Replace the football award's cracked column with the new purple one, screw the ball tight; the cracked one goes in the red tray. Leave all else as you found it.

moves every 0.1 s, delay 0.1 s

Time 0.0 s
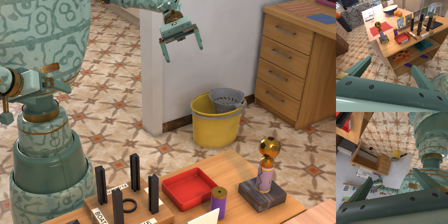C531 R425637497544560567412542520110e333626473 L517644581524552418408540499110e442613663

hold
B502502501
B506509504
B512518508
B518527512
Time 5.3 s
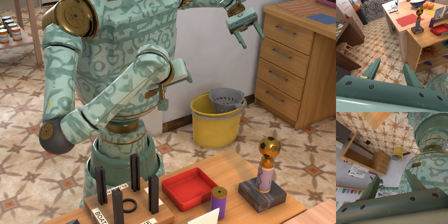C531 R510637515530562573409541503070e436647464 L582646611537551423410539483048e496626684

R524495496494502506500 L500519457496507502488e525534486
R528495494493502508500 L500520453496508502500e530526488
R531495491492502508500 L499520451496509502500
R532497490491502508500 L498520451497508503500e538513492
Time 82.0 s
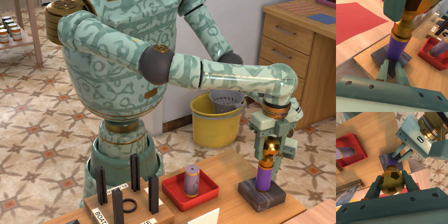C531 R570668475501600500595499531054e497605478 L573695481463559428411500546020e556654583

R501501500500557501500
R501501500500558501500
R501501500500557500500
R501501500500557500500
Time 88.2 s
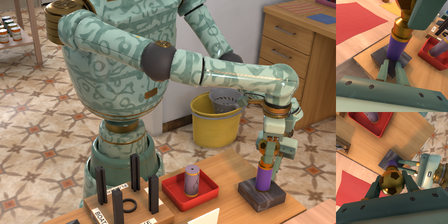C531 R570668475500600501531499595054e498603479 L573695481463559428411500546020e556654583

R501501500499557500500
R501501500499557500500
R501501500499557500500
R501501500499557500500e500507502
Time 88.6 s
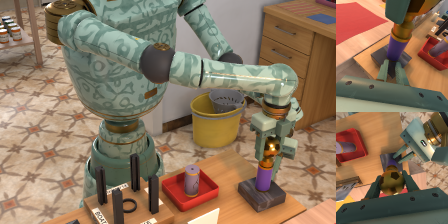C531 R570668475501600500591499541054e498605478 L573695481463559428411500546020e556654583

R501501500499557500500
R501501500500557500500
R501501500500557500500
R501501500500557500500
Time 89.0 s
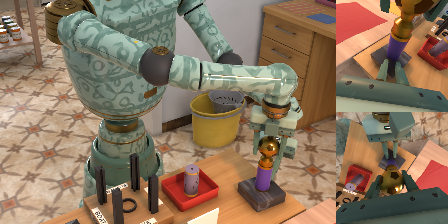C531 R570668475500600500592500460054e498607479 L573695481463559428411500546020e556654583

R501501500500557499500
R501501500500557499500
R502501500499558499500
R502501500499545499500
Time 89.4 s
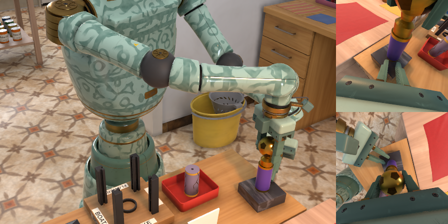C531 R570668475500600500532500405054e498608479 L573695481463559428411500546020e556654583

R502501500499522499500
R501501500499506500500
hold
hold
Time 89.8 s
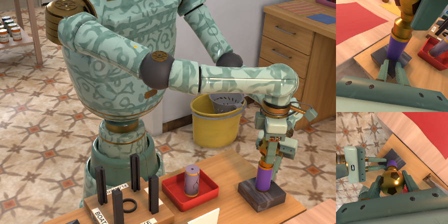C531 R570668475500600500491500400054e498609479 L573695481463559428411500546020e556654583

hold
R501501500499499500516
hold
hold
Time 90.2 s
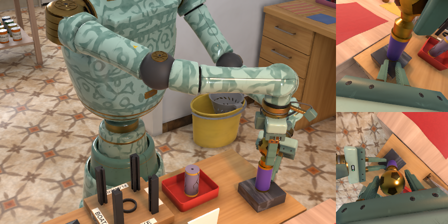C531 R570668475500600500491500400070e498609479 L573695481463559428411500546020e556654583

R501500499
R501500499500487500500
R501500499500465500500
R500500499500449501500
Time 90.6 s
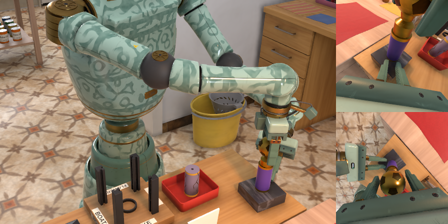C531 R570668475500600500505500400070e498609479 L573695481463559428411500546020e556654583

R500500499500444501500
R500500499500443501500
R501500499500443500500
R501500499501443500500
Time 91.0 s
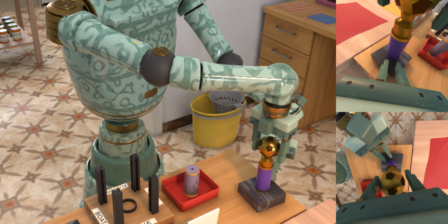C531 R570668475500600499576499435070e498607479 L573695481463559428411500546020e556654583

R500501500501443501500
R500501500500443501500e500500500
R501500499500443500500
R501500499500443500500
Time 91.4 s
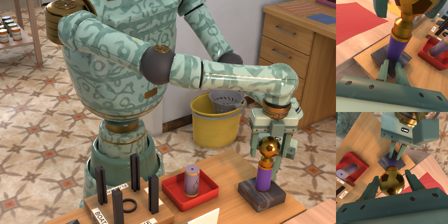C531 R570668475500600500599500513070e498606479 L573695481463559428411500546020e556654583

R500500499500443501500
R500500500500443501500
R501501500500443500500
R501501499501443500500
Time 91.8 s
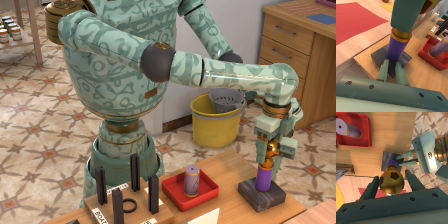C531 R570668475500600499557500582070e498604479 L573695481463559428411500546020e556654583

R500500499501443501500
R501500500500443501500
R501501500500443500500
R501500499500443500500
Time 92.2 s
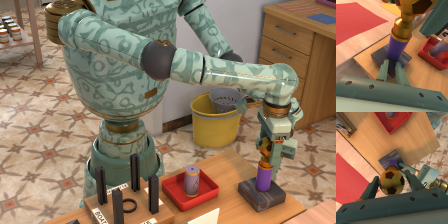C531 R570668475500600500477500597070e498602479 L573695481463559428411500546020e556654583

R500500499500443501500
R500500499500443501500
R501501500501443501500
R500501500501443501500
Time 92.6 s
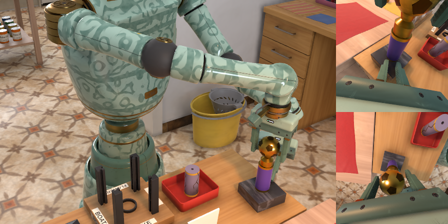C531 R570668475500600499412501548070e499601479 L573695481463559428411500546020e556654583

R500500500500443500500
R500500499500456500500
R501500499500478501500
hold
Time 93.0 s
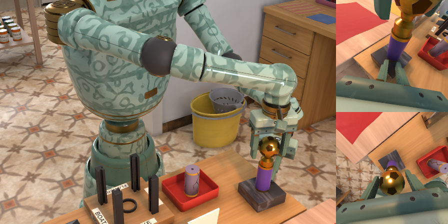C531 R570668475500600499402500480070e498600478 L573695481463559428411501546020e556654583

hold
R500501500500500500474
hold
hold
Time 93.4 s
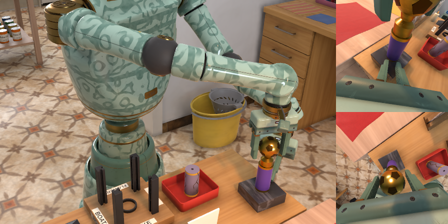C531 R570668475500600499402500478057e499600479 L573695481463559428411500546020e556654583

R501500499
R501500499500512500500
R501501499500532500500
R501501499500547499500
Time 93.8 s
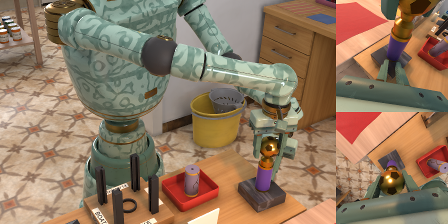C531 R570668475500600499400500490054e499600479 L573695481463559428411500546020e556654583

R501501499500552499500e499506499
R501501499500553499500
R501501499500553499500
R501501499499552499500
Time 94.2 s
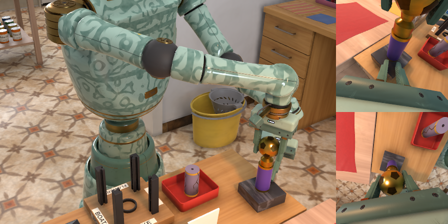C531 R570668475499600500421499561054e499602479 L573695482463559428411500546020e556654583

R501501499499552499500
R501501499499553499500
R501501499499553499500
R501501499498552499500
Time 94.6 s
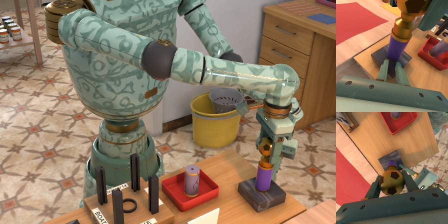C531 R570668475499600501486499599054e499603480 L573695481463559428411500546020e556654583

R501501499498552499500
R501501500498552500500
R500501500498553500500
R500501500498553500500
